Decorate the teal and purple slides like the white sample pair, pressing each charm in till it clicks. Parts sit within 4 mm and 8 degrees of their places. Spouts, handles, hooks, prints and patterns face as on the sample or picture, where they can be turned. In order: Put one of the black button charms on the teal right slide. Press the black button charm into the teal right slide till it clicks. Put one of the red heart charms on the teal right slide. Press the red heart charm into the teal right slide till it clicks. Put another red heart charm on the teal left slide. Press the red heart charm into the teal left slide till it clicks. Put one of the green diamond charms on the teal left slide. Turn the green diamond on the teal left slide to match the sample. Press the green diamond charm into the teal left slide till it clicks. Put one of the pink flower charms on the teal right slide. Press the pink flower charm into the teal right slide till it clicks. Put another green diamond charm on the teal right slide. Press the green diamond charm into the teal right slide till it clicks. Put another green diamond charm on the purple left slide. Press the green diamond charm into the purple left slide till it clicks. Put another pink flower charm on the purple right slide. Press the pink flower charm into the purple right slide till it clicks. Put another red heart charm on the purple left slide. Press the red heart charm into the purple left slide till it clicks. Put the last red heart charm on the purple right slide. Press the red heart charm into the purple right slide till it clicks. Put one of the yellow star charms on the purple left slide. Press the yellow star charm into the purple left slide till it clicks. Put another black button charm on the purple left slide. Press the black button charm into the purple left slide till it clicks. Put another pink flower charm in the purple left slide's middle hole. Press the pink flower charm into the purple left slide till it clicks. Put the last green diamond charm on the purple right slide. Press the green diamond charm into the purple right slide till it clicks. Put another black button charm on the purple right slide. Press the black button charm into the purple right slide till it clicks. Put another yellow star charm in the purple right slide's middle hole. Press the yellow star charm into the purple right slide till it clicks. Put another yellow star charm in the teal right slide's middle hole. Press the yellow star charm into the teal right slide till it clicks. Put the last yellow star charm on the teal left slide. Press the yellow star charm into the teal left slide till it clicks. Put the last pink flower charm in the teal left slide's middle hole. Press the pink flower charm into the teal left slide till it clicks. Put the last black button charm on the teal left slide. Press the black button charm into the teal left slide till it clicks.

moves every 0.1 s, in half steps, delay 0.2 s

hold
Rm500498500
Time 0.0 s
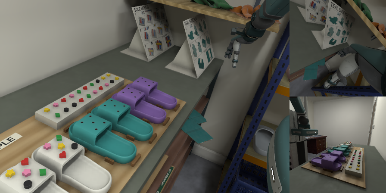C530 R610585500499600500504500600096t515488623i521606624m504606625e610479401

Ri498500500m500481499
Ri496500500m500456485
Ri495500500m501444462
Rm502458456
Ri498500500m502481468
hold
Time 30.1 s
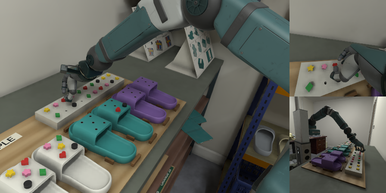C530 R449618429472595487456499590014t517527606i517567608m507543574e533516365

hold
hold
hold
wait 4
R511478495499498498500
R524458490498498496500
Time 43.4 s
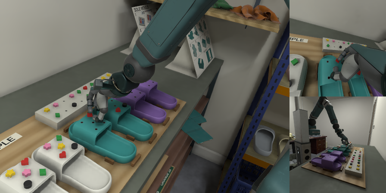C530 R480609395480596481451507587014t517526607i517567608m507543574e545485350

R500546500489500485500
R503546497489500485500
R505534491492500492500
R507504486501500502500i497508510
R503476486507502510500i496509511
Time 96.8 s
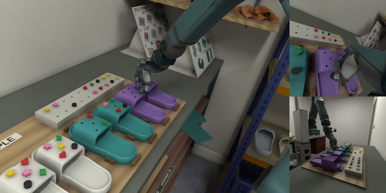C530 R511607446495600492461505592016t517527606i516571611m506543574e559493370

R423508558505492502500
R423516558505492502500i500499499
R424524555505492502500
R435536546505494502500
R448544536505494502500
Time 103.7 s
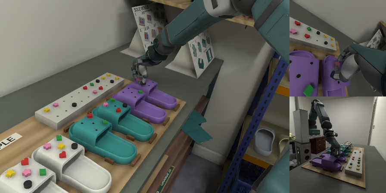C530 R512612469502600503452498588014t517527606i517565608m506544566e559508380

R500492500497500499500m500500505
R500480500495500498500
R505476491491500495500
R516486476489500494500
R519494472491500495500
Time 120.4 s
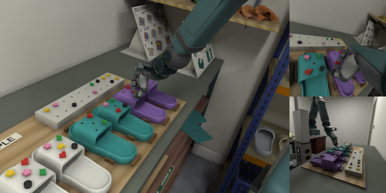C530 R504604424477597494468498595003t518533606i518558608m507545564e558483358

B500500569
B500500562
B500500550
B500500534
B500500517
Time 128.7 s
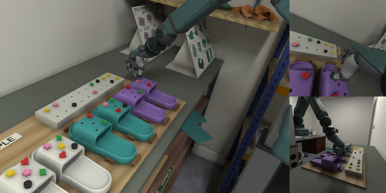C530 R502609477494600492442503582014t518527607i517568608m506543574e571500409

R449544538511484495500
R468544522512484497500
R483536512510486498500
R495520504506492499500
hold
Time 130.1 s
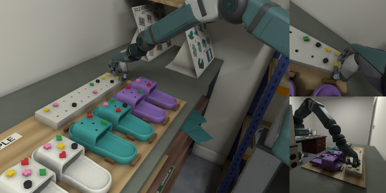C530 R490620486499600501431498572014t518527607i517568608m506543574e565519414

R498522501i500495500
Rt500502500i500495500
R500504500i500495500
R500502500t500503500
Rt500500499i500499499
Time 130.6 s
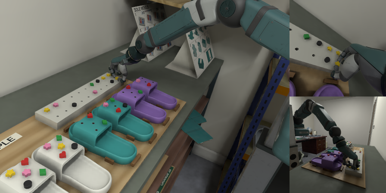C530 R490622486498600501431498572007t517530607i518561608m506543574e564521414

Rt500502498i500498498m500500498
Rm500500497
Ri501497499m500500497
Rt500501500i500498500m500500497
Rm500500497
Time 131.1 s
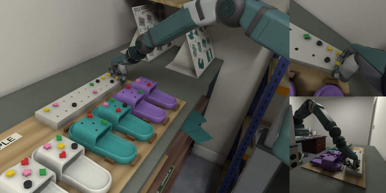C530 R490623486499600501431498572006t517531605i518561607m506543571e564521414

R500492500
R502482499
R503466497499502503500
R503454488497504503500
R508444464
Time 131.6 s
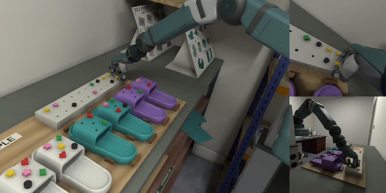C530 R490619485498600501431498573006t517531606i518561608m506543568e565518413

R516442441497500503500
R522452421497500503500
R526470408494498502500
R525486402494498502500i501497499
R525494402496496502500t501502499i501496498m500501499
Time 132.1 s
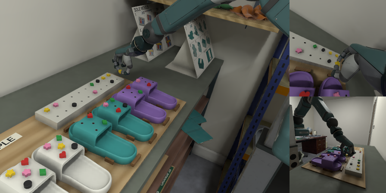C530 R494607470495600499432498573006t517531606i518561608m506543568e568499405

R524500409496496502500m500501498
R520504420496498502500t500503499i500495498
R514508437495500504500m500500498
R509506455t500501499i501497499
R505504476m500499500
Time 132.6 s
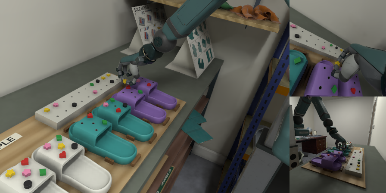C530 R500607448492600496431497572006t518532606i518560608m506544566e571488396

Rt500501499m500500501
Ri500497499m500500502
hold
hold
hold
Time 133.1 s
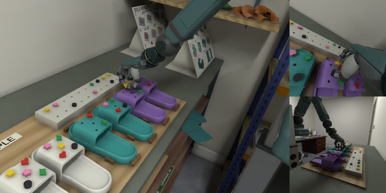C530 R501607445491600495430498572006t518532606i518561608m506544567e571487395

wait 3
R494508492500498500500
R488516488500496500500
R490518491
R496516495
R499514498
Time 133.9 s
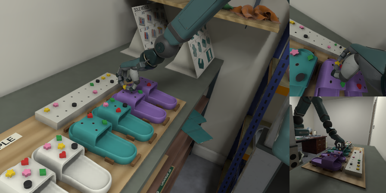C530 R499609444492600495429498571006t518532606i518561608m506544567e569489395

R499512498
hold
R500502500
hold
hold
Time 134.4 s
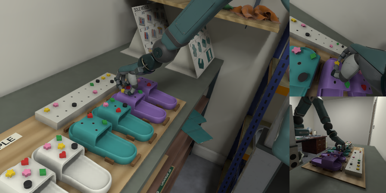C530 R499612443492600495429498571005t518532606i518560608m506544567e568490396

hold
Ri501498499
Rt500501500i500499500
Rt500498500i500502500
Rt500495501i499505500
Rt499493500i499507499m500500502
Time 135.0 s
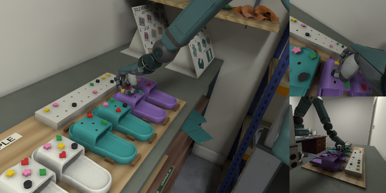C530 R499612443492600495429498571006t518532606i518561608m506544568e568491396

Rt499496500m500499504
Ri500503500m500499505
Rt500501500m500500504
R500492500498500496500
R500480500495500493500i500499500m500500502
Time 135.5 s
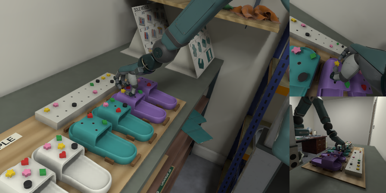C530 R499612443492600495429498571015t517526606i517568608m506543572e568491396

R508476492492500492500m500500501
R519486479492500492500
R522498475495500493500
R513500484
R504500494499500498500
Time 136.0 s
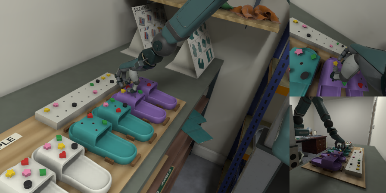C530 R502609440497599490429505571014t517527606i517567608m506543574e570487394

hold
hold
hold
R500508500499500498500
R500516500498500496500
R498534501494500492500
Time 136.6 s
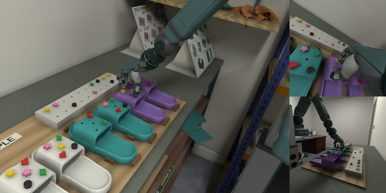C530 R503609439498599489429506570014t517527606i517567608m506543574e570487393

R500548500490500487500
R504546498490500487500i499502503
R508534492494500492500i498505506
R509504490500500500500i498508509
R506476493506500508500i497509510
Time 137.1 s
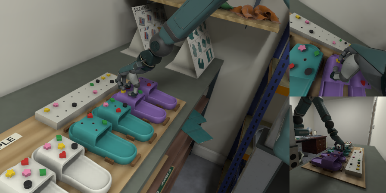C530 R502612440503599486430512570011t517527606i519561600m506543574e568490395

R489470514508498508500i498509509
R468476538506496504500i499504503
R449492557504496500500i501498498
R436498569504496500500
R432502573504496500500i501497497
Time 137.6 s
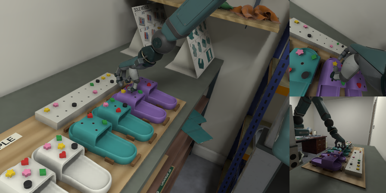C530 R498607444498600491428505570016t517527606i516571611m506543574e569490396

R432506575505498502500
R432516575507498501500
R435526572507496501500
R444536561507496501500
R456542550507496501500
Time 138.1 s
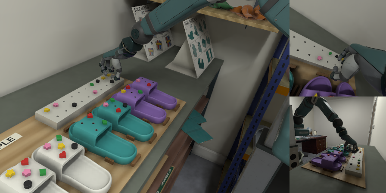C530 R480609464499600495426502568014t517527606i518568608m506543574e560509404

R472542532507496501500
R487538516507496501500
R496522506
R498508501
hold
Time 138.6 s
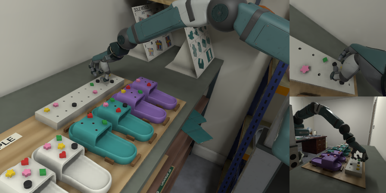C530 R472619473499600500424499565014t517527606i518568608m506543574e557525408

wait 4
R500500500500500500500
hold
hold
R499514503t500504500i500495500
R497526503
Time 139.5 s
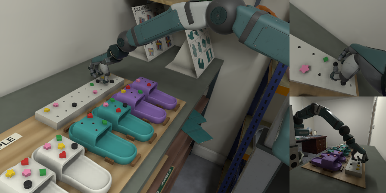C530 R472620473498600500424498565014t517527606i518568608m506543574e557525408

R499522503i500495500
Rt500502500i500495500
R500504500t500502500i500495500
R500502500t500499500i501495500
Rt500497500i501495500
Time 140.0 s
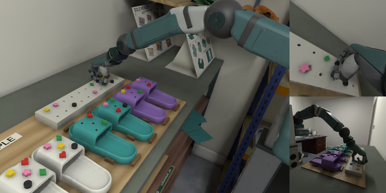C530 R471622474498600501424498565007t517530606i518561608m506543574e556528408

Rt500500499i500499500
Rt500503499i500498499m500500499
Rt500505499i500498498m500500497
hold
R500500500i501497499m500500497
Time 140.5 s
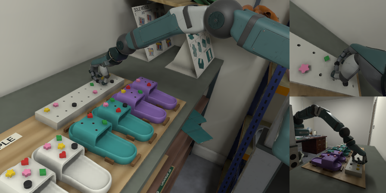C530 R471622474498600500424498565005t517531606i518559607m506543573e556528408

R500492500m500500497
R500484500m500500497
R505466496i500496498m500500497
R512454488502498499500
R530444474m500500497
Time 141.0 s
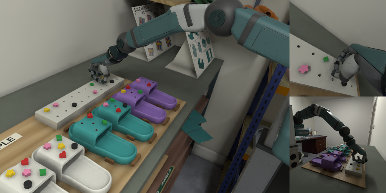C530 R472619473498600500424498565004t517533606i519559608m506544568e557525408

R548446460
R564456446
R571470439499498498500m500501499
R576482434
R576490434499498498500
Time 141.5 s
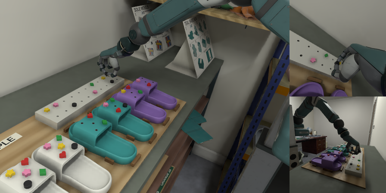C530 R484607462498600502423497564004t517533606i518559608m506544565e564501402

R575496432
R574500433499498498500
R570504439
R562506447
R548506460499498498500
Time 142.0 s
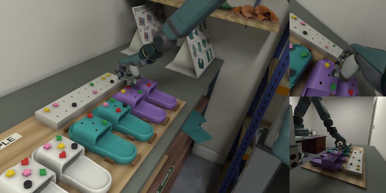C530 R504606446498600502422497562004t517533606i518559608m506544565e572486394

R535506470
R517504484
hold
hold
hold
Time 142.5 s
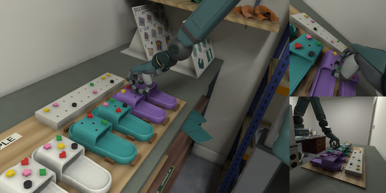C530 R511607439499600502421498562004t517533606i518559608m506544565e575482392

hold
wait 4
R498508496
R495518493
R496520495
R499516498
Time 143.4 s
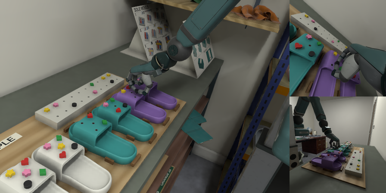C530 R511609438499600502421498562004t517533606i518559608m506544565e574483392

R502514499
R499512498
R499508498
R500504500
hold
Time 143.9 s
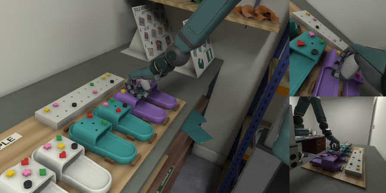C530 R511612438499600502421498562004t518533606i518559608m506544565e572485394

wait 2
Ri500498499
Rt500500501i500500501
Rt500498500i500502500
Rt500495501i500504500
Rt499493501i499507499m500499502
Ri499507500m500499505
Rt500498500i499504500m500500506
Rt500501499m500500506
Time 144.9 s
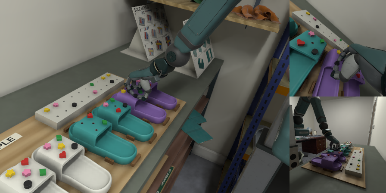C530 R511613438499600502421498562013t517527607i518565608m506544566e572485394

R500492500499500498500m500500505
R500478500496500495500
R508476492492500492500
R522486480492500492500
R524496479495500493500
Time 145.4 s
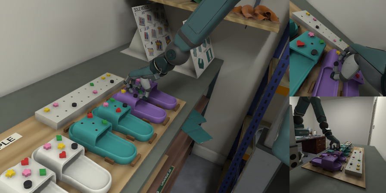C530 R511610438501600500421501562014t517527606i517567608m506543574e574483392

R514500487
hold
hold
hold
hold
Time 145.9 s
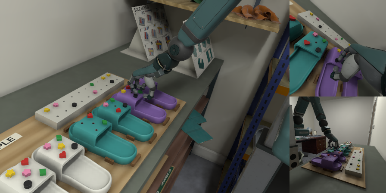C530 R515609435505600497421506562014t517527606i517567608m506543574e575481391

R500506500499500498500
R500516500497500497500
R500532500492500492500
R500546500489500485500
R503546497490500487500
R508536492494500492500
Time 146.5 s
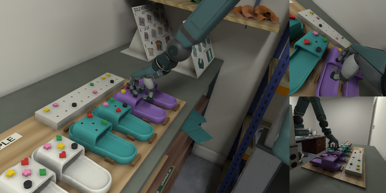C530 R514611435507600494422509562012t517527606i518564603m506543574e573484393

R511504491503498501500
R508474492508498508500i498507510
R485470505509496507500i498507509
R456476519506492504500i499503504
R430490530504490500500i500499499
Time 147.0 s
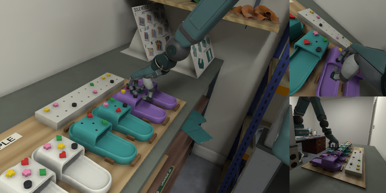C530 R514609434505600496422507562014t517527606i517568608m506543574e575482391

R415496535504490500500
R408502535504490500500
R408508535505490502500i500499499
R408516535505490502500
R412524534506492504500
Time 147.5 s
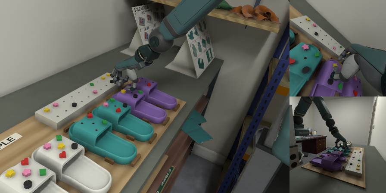C530 R494607443505600501417504555014t517527606i517568608m506543574e566492394

R425536528506492504500
R440544522506492504500
R461544515506494504500
R481536506506496504500
R494520501
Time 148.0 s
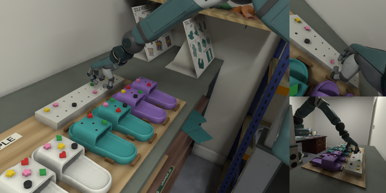C530 R475616451503600506413500549014t517527606i517567608m506543574e557509398

hold
R500500500
hold
hold
hold
hold
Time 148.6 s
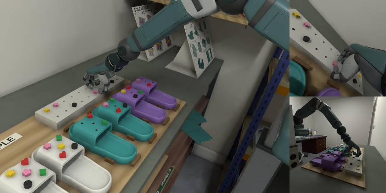C530 R473619451502600508412498548014t517527606i517567608m506543574e556511399

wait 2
R498514501t501505500i501495500
R496526502
R498524501i501495500
Rt500502500i500495500
R502504499i500495500
R502502499t500498500
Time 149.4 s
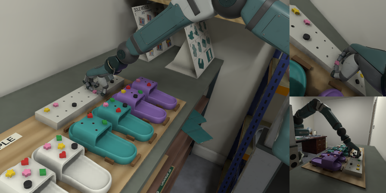C530 R473622452501600508412497548007t518531606i518562608m506543574e555514399

Rt500499499i500499499
Rt500502498i500498498m500500497
Ri500499499
Rt500504499i500497499m500500497
Rm500500497
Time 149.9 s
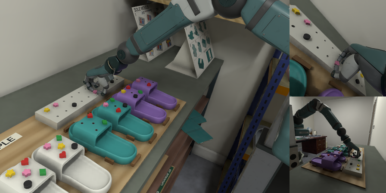C530 R473622452502600508412498548006t518532605i518560607m506544572e555513399

R500500500m500500497
R500492500t500501500i500498500m500500497
R500482500i500497500m500500497
R504464498502498499500i500498500
R514450496504496498500m500501500
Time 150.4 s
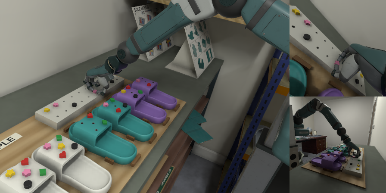C530 R473621452502600508412498548005t517532606i518561608m506544567e555512399

R541438493503496497500t500500499m500500501
R570438489503500497500
R591454484504502498500
R601474482504502498500
R600492485503502497500t501502500i501496498
